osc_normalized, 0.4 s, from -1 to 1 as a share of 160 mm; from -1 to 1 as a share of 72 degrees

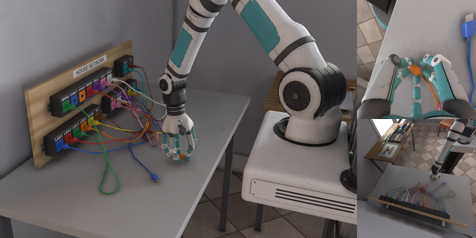R 437 -224 31, -18 8 -98, 89 -41 -19, 30, tips 0 -23 147, 22 -8 147, 14 18 146, -13 20 147, -22 -7 147. Base. Camera 72 907 707, 29 -86 -41, -94 -33 3

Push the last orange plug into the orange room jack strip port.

[0.003, -0.028, 0.059, 0.005, 0.021, 0.050, 0.65, 0.000, 0.000, 0.000, 0.000, 0.000, 0.000, 0.000, 0.000, 0.000, -0.001, -0.008, -0.002, 0.000, 0.000, 0.000, 0.000, 0.000, 0.000]
